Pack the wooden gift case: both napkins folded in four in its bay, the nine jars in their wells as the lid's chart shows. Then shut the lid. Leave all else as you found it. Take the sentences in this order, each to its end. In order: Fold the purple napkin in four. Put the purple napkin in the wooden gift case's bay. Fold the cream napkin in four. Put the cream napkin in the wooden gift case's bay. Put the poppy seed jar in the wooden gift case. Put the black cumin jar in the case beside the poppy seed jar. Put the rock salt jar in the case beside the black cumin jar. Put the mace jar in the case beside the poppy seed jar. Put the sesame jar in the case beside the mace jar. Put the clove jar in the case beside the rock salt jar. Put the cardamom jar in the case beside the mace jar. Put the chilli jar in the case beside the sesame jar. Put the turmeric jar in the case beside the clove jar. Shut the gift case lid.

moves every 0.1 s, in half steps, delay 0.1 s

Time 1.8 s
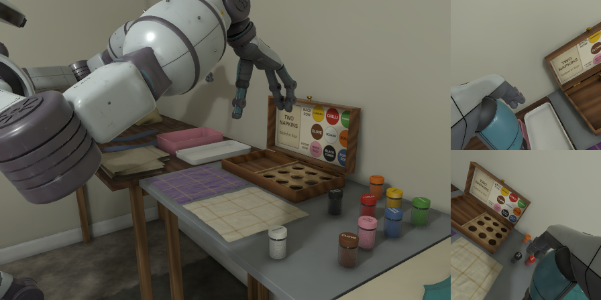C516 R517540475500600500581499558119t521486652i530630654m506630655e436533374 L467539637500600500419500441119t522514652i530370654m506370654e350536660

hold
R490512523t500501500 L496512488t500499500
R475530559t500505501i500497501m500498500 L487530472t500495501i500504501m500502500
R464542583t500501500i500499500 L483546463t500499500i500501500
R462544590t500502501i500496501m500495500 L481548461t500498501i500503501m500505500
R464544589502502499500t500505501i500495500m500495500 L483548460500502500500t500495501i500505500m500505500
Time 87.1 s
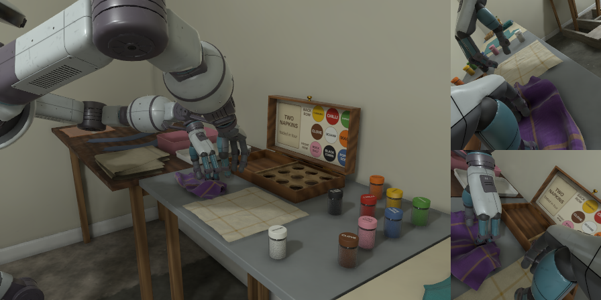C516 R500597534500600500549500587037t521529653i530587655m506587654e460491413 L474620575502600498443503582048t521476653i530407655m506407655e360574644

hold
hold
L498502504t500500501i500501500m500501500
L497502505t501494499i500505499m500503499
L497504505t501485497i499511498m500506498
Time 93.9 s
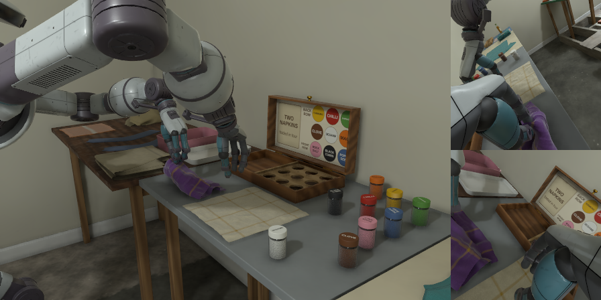C516 R500597534500600500549500587037t521529653i530587655m506587654e460491413 L452598566502600498443503582000t523449652i529431654m506435653e349566654

L478506489
L480506488
L481508489e493498503
L483512488
L484518490
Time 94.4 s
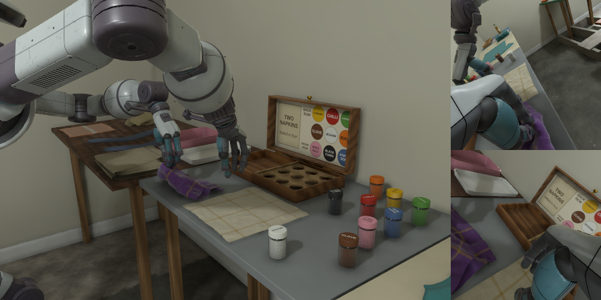C516 R500597534500600500549500587037t521529653i530587655m506587654e460491413 L446600562502600498443502582000t523449652i529431654m506435653e346567655

L482526491
L482530491
L484534490
L486536489
L487534490
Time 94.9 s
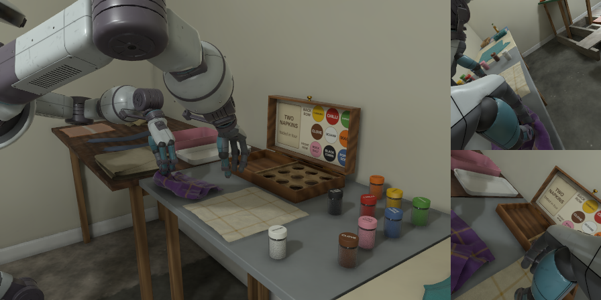C516 R500597534500600500549500587037t521529653i530587655m506587654e460491413 L442606560502600498443502582000t523449652i529431654m506435653e343570655

L489530493
L492522496
L495516497
Lt501482493i500515494m500503498
L499502498t500495499i501506498m500498501
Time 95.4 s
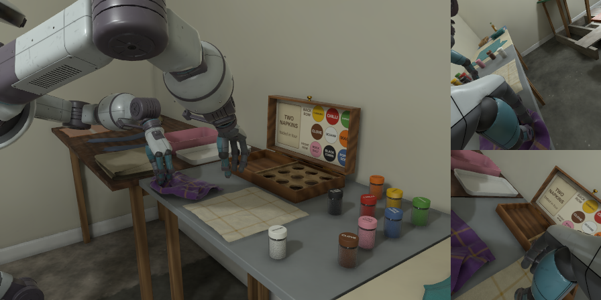C516 R500597534500600500549500587037t521529653i530587655m506587654e460491413 L439613558502600498443503582000t523449652i529431654m506435653e341574654

L500500500t499508501i501496500m500491502
Lt498509501i500495500m500491501
Lt498510502i500493501
Lt500504501i500497500
hold
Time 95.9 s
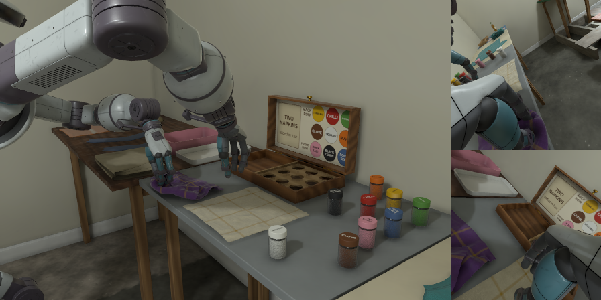C516 R500597534500600500549500587037t521529653i530587655m506587654e460491413 L439614558502600498443503582012t521458653i530426655m506426654e341575654

Lt500501500i500499500m500499501
Lt500502499i500497500m500497500
Lt500502500
hold
Lt500502500i500498500m500498500
Lt500504500i500497500m500497500
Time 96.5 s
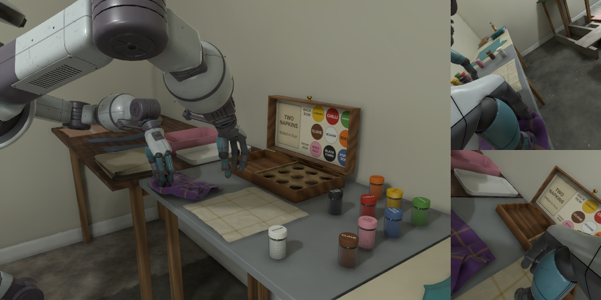C516 R500597534500600500549500587037t521529653i530587655m506587654e460491413 L439614558502600498443503582019t521461653i530422654m506422654e341575654

Lt500503500
hold
Lt500502500i500498500m500498500
L501494502
L500488503
L501478504t500503500i500498500m500498500
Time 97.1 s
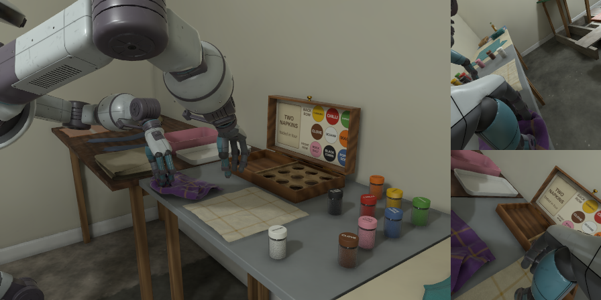C516 R500597534500600500549500587037t521529653i530587655m506587654e460491413 L439613558502600498443503582027t521465653i530418654m506418654e341574654

L501468507
L503458510t500503500i500497500m500497500e508470509
L503454510i500498500m500498500
L503448513t501503500i500497500m500497500
L502450512
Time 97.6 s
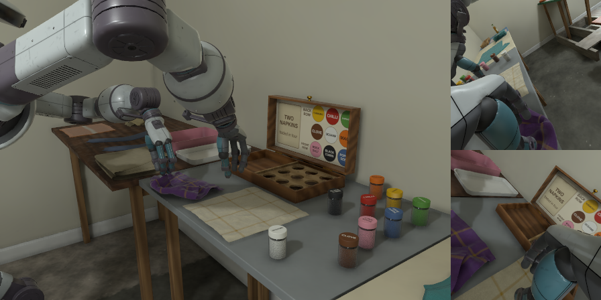C516 R500597534500600500549500587037t521529653i530587655m506587654e460491413 L440603560502600498443503582034t521469653i530415654m506415654e342569656

L502466509
hold
L500500500
hold
L501500502
R494498505500504500500 L504500512500488500500
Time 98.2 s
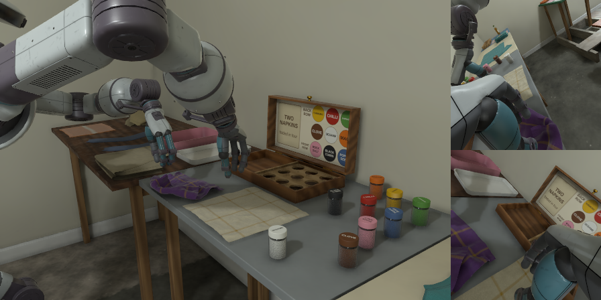C516 R500597534500600500549500587037t521529653i530587655m506587654e460491413 L440598562502600498443503582037t522471653i530413654m506413654e342566657

R490498510500506500500 L508500522500474500500
R489500514500508500500 L509500526500466500500
R489502514500508500500 L509498526500466500500
R487502513500508500500 L510500528500466500500
R487500513500508500500 L510500528500466500500e483494508
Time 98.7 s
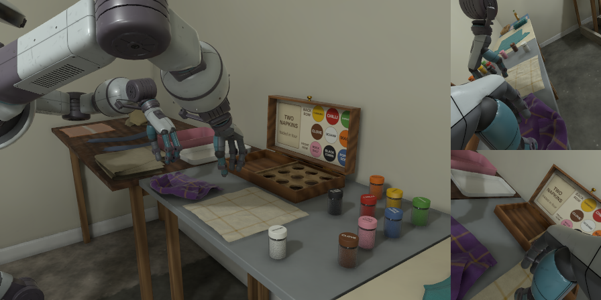C516 R498597537500600500554500584037t521529653i530587655m506587654e460491415 L442597568502600499425502566037t522471653i530413654m506413654e339566659

R487498513500508500500 L509500526500466500500e487496506
R489500514500508500500 L509498526500466500500e490498503
R489500514500508500500 L509502526501466502500e493500503
R489500512500508500500 L510502528501466502500
R489500512500508500500 L510500528500466500500
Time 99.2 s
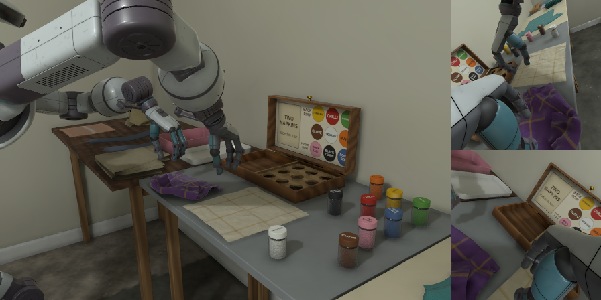C516 R494597541500600500561500580037t521529653i530587655m506587654e462491418 L445598576501600499407501536037t522471653i530413654m506413654e335565660

R487500513500508500500 L509498526500466500500
R489500514500506500500 L509500526500466500500
R487500513500506500500 L510500528501466502500
R487500513500508500500 L510500528503466500500
R487500513500508500500 L510500525503466500500
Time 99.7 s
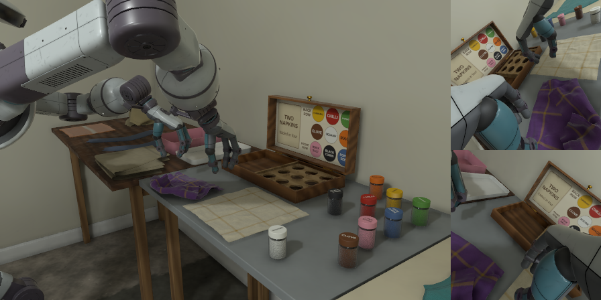C516 R491597544500600500566500575037t521529653i530587655m506587654e464491422 L447597583501600499400501505037t522471653i530413654m506413654e336567660

R489500514499508498500 L509502526500466500500e507500497
R489500514500508500500 L510500528500466500500e510496497
R489500514500508500500 L510500528501466502500
R487502513500508500500 L510500525501466502500
R487502513500508500500 L510500525501468502500
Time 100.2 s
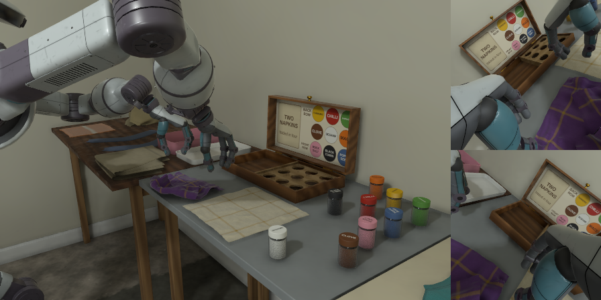C516 R488597548500600500571500570037t521529653i530587655m506587654e465490425 L450597590500600499403500477037t522471653i530413654m506413654e338567659

R487500513500508500500 L509500526503466500500
R487498513500508500500 L509500526503466500500
R489500512500506500500 L509500524500468500500
R493500508500504500500 L505500516500480500500
hold
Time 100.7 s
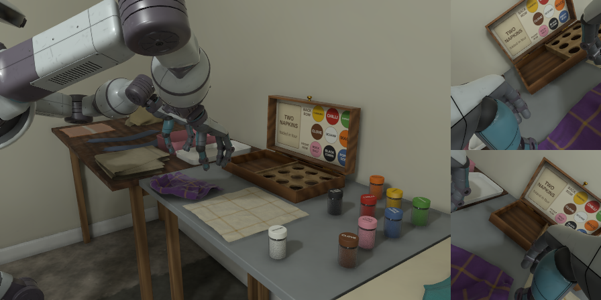C516 R485597551500600500576500566037t521529653i530587655m506587654e467490430 L452597597501600499414500449037t522471653i530413654m506413654e342568656

L500500500
hold
R500502500 L499502498
R498512504 L492512493500496500500e500500500
R496522508500502500500 L486524489500494500500
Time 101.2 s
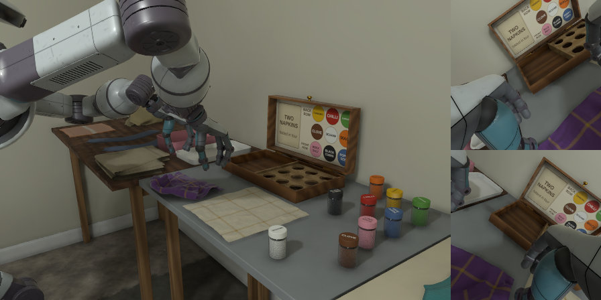C516 R485598551500600500576500565037t521529653i530587655m506587654e467490431 L451598596501600500415500448037t522471653i530413654m506413654e342568656

R493526508 L481530487501492502500
R492526509502502499500m500499500 L483530488501492502500
R493526508 L484528487500492500500
R495526507500502500500 L487526487500492500500
R497526505500502500500 L490526490500492500500
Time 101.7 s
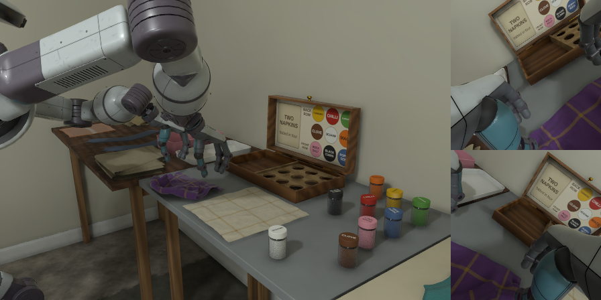C516 R483604553500600501577499564037t521529653i530587655m506586654e469493435 L447605593501600500418501442037t522471653i530413654m506413654e342572655

R497526505 L491528492501492502500
R497526503502502499500 L493526495503492500500
R498522501 L496524495502492499500e502512493
R497524500500502500500 L497524500500494500500e497508497
R500522500 L498526501e496508498
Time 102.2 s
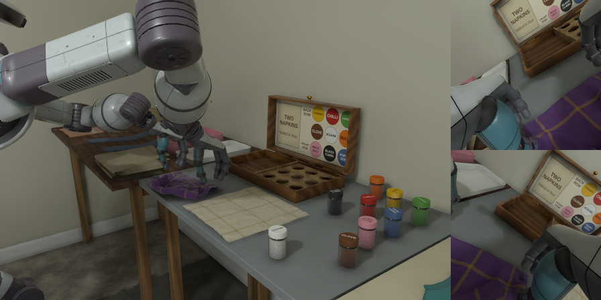C516 R483611554501600501578499563037t521529653i530587655m506586654e471498438 L446612592500600501423501436037t522471653i530413654m506413654e342577653

R500524500 L498526501e496508498
R500524500 L500524500
R500522500 L500520500
R500520500 L500518500
R500518500 L500518500
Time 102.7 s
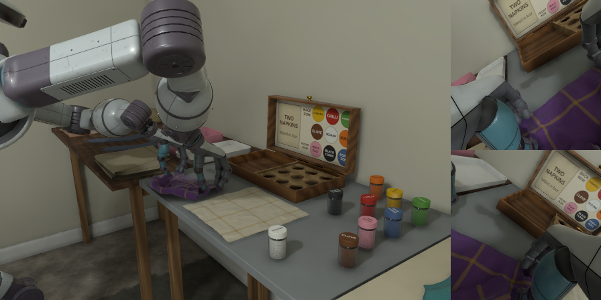C516 R483617554501600501578499563037t521529653i530587655m506586654e473501440 L445618592500600501423501436037t522471653i530413654m506413654e341579652

R500514500 L500516500
R500512500 L500514500
R500510500 L500508500
Rt500501500 L500510500t500499500
Ri500498500m500499500 Lt500498500i500501500m500501500
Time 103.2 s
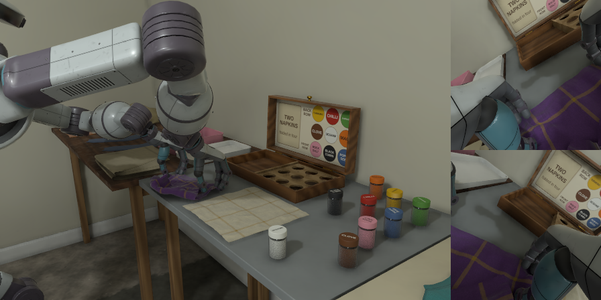C516 R482619554501600501578499563037t521529653i530587655m506586654e473502440 L445620592500600501423501436036t521470653i530413654m506413654e340580652

Rt501502500 Lt500498500
Rt501510498i500493498m500497499 Lt501490498i500506499m500503499
Rt502517497i500489498m500495499 Lt502483496i500510498m500505499
Rt502520495i500488497m500494498 Lt502478494i500513497m500507498
Rt502518495i500489497m500494498 Lt502481495i499512497m500507498
Rt501509498i500494499m500495500 Lt501490497
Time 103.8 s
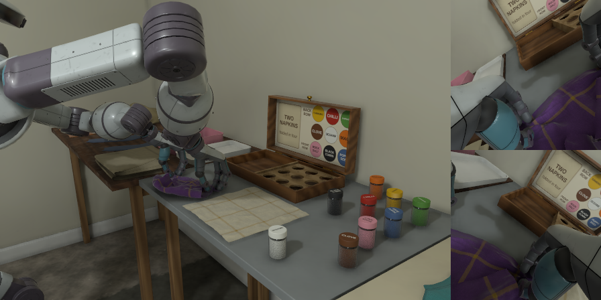C516 R483620554501600501578499563009t523547649i530574652m506580652e473503441 L446621592500600501423501436008t523451648i530425652m506420652e340581652

Rt500499501i500499501m500498501 Lt500499501i500502500m500502501
Rt499494503i500502502 Lt499505502i500499501
Rm500500501 Lt499506503
Rt499494502 Lt499507503i500498502m500500501
Ri500502501 Lt499504502
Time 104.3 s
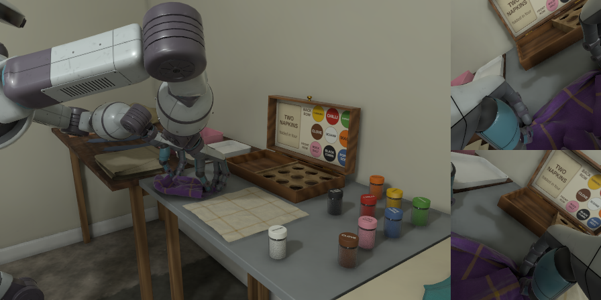C516 R482620554501600501578499563007t522547651i530572652m506577653e473503440 L445621592501600501423501436005t523451650i529428652m506423652e340581652

Rt500495502i500503502m500500501
Rt500499501i500501501m500499501 Lt500498500i500501500m500502500
Rt501504500i500498500m500497500
Rt501511497i500494498m500495499 Lt500492498i500505499m500504500
Ri500493498 Lt501490497i500507498m500504499
Rt501513495i500491497m500495498 Lt502484494i500511496m500507498
Rt501511496
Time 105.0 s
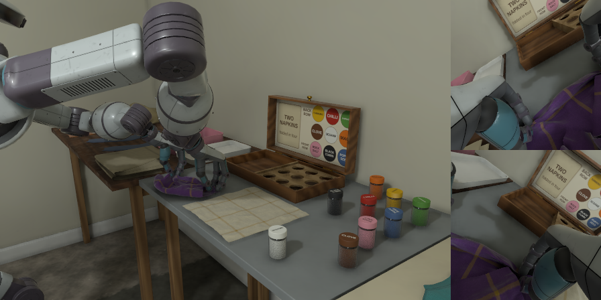C516 R483620554501600501578499563000t522550650i530569652m506572653e473503440 L446620592501600501423501436000t523448650i529430653m506428652e340581652

Rt502518493i499488495m500495498 Lt502482492i500513495m500505498
Rt502518493i499487495m500496499 Li500514495m500503499
Rt502520492i499486495m500495499 Lt502482493i500515495m500503500
Ri500485494 Lm500502500
Rt503521491i500484494m500495498 Lt503486494i499513495m500503499
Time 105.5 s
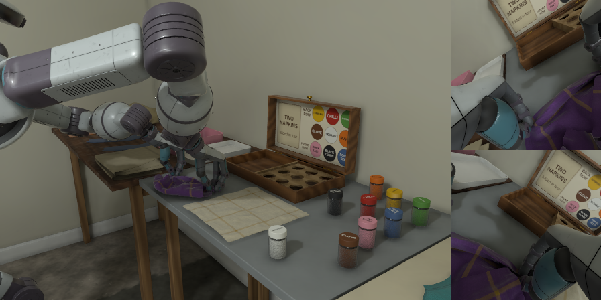C516 R482619554501600501578499563000t522551650i529569653m506568652e473503440 L445621592501600501423501436000t521441648i530432652m506433651e340581652

Lt503485494i498514495m500504499
Rm501495498
Rt503522491i498483494 Li499515494
Lt505484493i500516493m501504498
Ri499483493m500495498 Lm501505498
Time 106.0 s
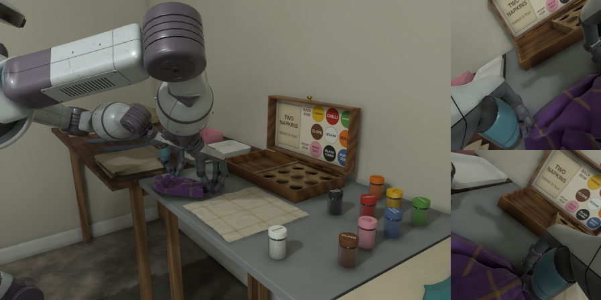C516 R482619554501600501578498563000t522551651i530568654m506567652e473503440 L445620591501600501423501436000t520442649i530432653m506434652e340581652

Rt503523491i500482493m500494498
Rt503523490
Rt503524490 Lt504483492
Ri498482492m500494497 Lt504483493
R500506500 L501504502
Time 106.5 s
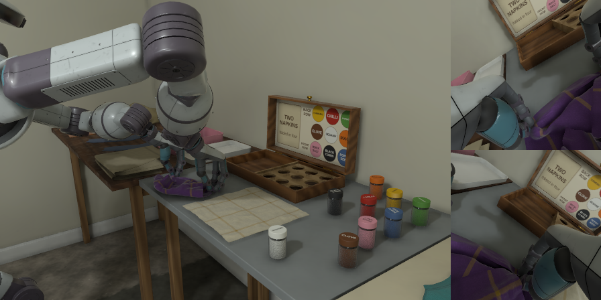C516 R483619554501600501578498563000t522552651i531568654m506566653e473503440 L445620592501600501423501436000t521442649i531433653m506435652e340581652

R500502500m501493497 L503500500
R502496499 L503494500t504483492
R500490497i500481492 L500488500m500505498
R499482498 L500482500
R496476498m500493497 L500476500500502500500
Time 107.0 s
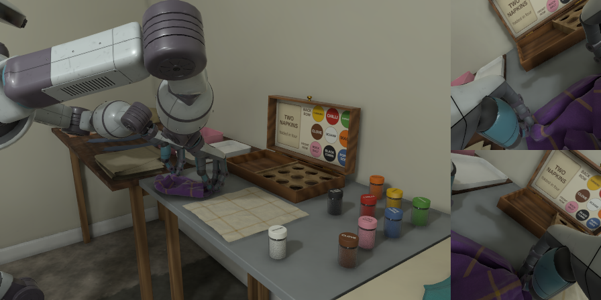C516 R482617554501600501578499563000t521552651i529568654m506566653e473501440 L446618592500600501423501436000t521441649i531432653m506434652e341580652

R495472497500502500500 L500472500i498517493e505482506
R493470495 L500470500500504500500e503478507
R493466495500504500500t504525490 L501466502t501509504i499499501m500499502
R491462495 L501460502500504500500t501507504i499502501m500501502
R489460493498502501500 L500458503i499503501
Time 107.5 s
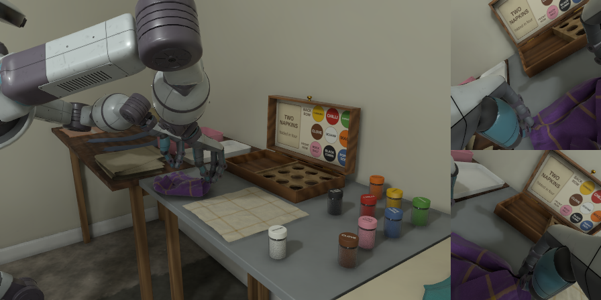C516 R481610553501600501579499561000t521552652i529568654m506566653e471497437 L446611592500600501421501438000t521444651i531431655m506434654e341576653

R489458493498502501500t504525489i500480491m500492496 L500458503498502501500t501501500i499503499m500501500
R489458493 L501456502498502501500t501498500i499503499m500501500
R491466495500502500500m501492496 L501466502500504500500i500503499m500501500e508476507
Ri497483493 L500484500i500503499e504486505
hold
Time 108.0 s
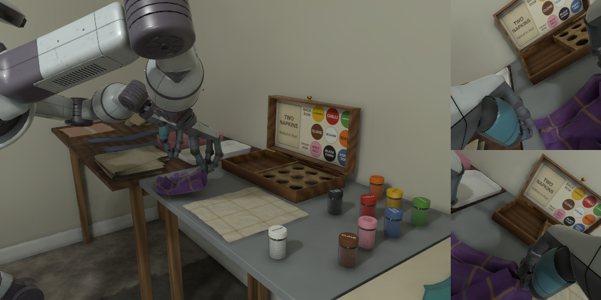C516 R478600551501600501580499560000t520553652i532564653m506566653e468492433 L446601593500600501420501440000t521448653i530433655m506435655e343571655

hold
hold
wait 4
R500500500
hold
hold
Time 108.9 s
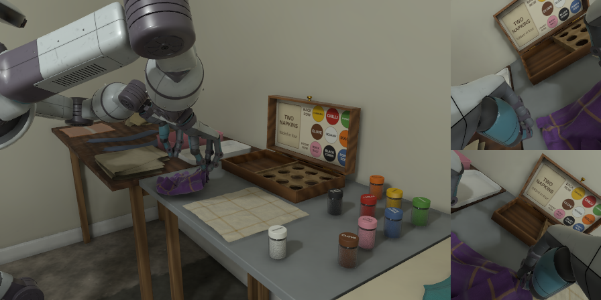C516 R478600552501600501580499560000t520553651i531564653m506566653e468492433 L446601592500600501420500441000t521448653i530433655m506435655e343571655

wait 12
Lt501499499i500502499
hold
Lt501498499i500503499m500501499
hold
L505500496t501500500i500501500m500499500
L509502492500502500500t500502500i499500500m500498500
L512504490500504500500t500507501i500496500m500494501
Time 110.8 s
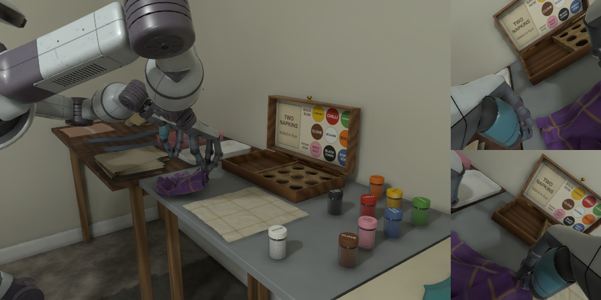C516 R478600552501600501580499560000t520553651i531564653m506566653e468492433 L447601592500600501419500441000t521448652i530433655m506435654e344571655

L512504490500504500500t501503501i500499500m500497501
L511506491500504500500t501505501i500497500m500496500
L509508492t500501500i500499500m500499500
L509510492500502500500t500505500i500496500m500496500
L509510492500504500500t500501500i500499500m500499500
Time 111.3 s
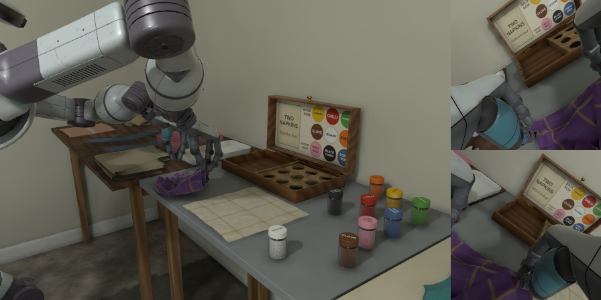C516 R478600552501600501580499560000t520553651i531564653m506566653e468492433 L450603589500600501418500443005t521455653i530429655m506429655e346572653

L509512492t500503500i500497500m500497500
L508512494499504498500t500501500i500499500m500499500
L508512494499504498500t500504500i500496500m500496500
L505514496t500501500i500499500m500499500
L505516496500502500500t500503500i500497500m500497500
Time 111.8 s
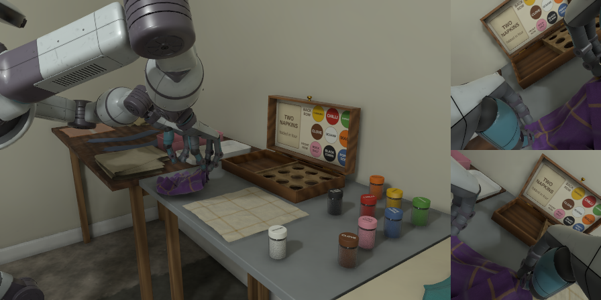C516 R478600552501600501580499560000t520553651i531564653m506566653e468492433 L452605588500600500416500446012t521458653i530426655m506426655e347573652

L505516496500504500500t500501500i500499500m500499500
L505516496t500504500i500496500m500496500
L503516497500504500500t500507500i500494500m500493500e496502501
L500520497t501509500i500491500m500491500e496502501
L502522499t501511500i500490500m500490500
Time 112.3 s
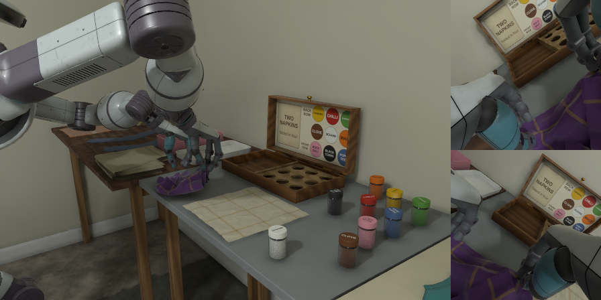C516 R478600551501600501580499560000t520553651i531564653m506566653e468492433 L453610587500600500414500449024t521464653i530420655m506420655e347575651

L500530497t500511500i500489500m500489500
L502530499t500509500i500491500m500491500
L502530499t500506500
L500526500
L500522500
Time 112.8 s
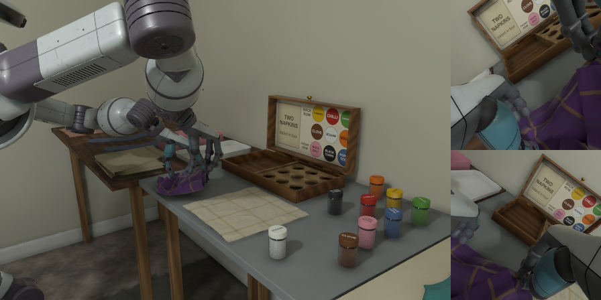C516 R478600552501600501580499560000t520553651i531564653m506566653e468492433 L453617586500600500414500449051t521477653i530406655m506406655e345578651

L500518500
L500512500
L500510500
hold
hold
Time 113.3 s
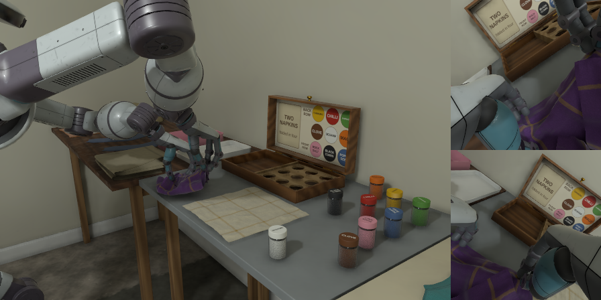C516 R478600551501600501580499560000t520553651i531564653m506566653e468492433 L453620586500600500414500449052t521478653i530406655m506406654e345580650

Li500499500
hold
Li499499500
Lm501499500
hold
Lt500498500i500501500m500501500
Lt500497500m500501500
Lt501492499i500505500m500502500
Lt501487498i500508499m500504499
Lt501485498i500509499m500505499
L499506498500500500500t501487497i500510498m500506499
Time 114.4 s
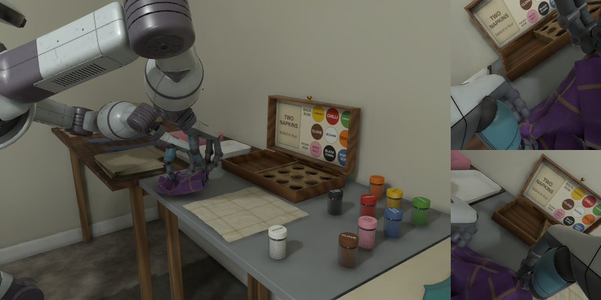C516 R478600551501600501580499560000t520553651i531564653m506566653e468492433 L453620587501600500414501449038t522469652i529411654m506409654e344580650

Lt500493499i500506499
Lt500500501i500502500m500503500
hold
Lt499504501i500498501m500500501
Lt499506501
Lt499508502i501497501
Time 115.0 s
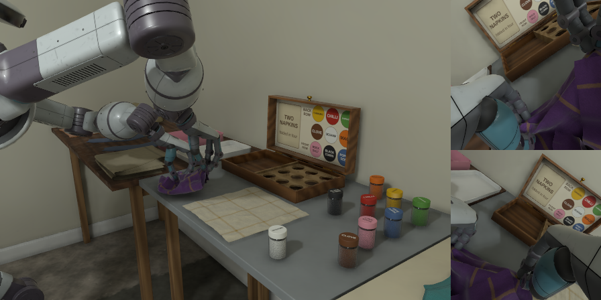C516 R478600551501600501580499560000t520553651i531564653m506566653e468492433 L453620586501600500414501449025t522462652i529418653m506414654e344581650

Lt499505502
Li500497501m500499501
Lt500498500i500501500m500501500
Lt500493498i500506499m500503499
Lt501490498i500508499m500504499
Lt501485496i500510498m500505499
